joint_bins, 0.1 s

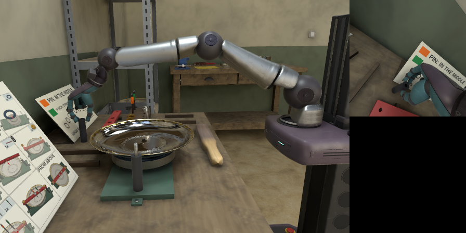R joints 16 64 29 36 -31 47 8, 826 -81 891, 0 0 -100, 100 -9 0, 26, tips 15 25 124, 23 66 126, 6 68 125, -10 40 66, -21 39 60. Torso joints 570. Base. Camera 530 814 1147, -5 -96 -28, -100 5 -1

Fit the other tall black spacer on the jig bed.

128 128 128 128 128 128 128 47 128 128 128 128 126 128 128 127 128 128 128 128 128 128 128 128 128 128 128
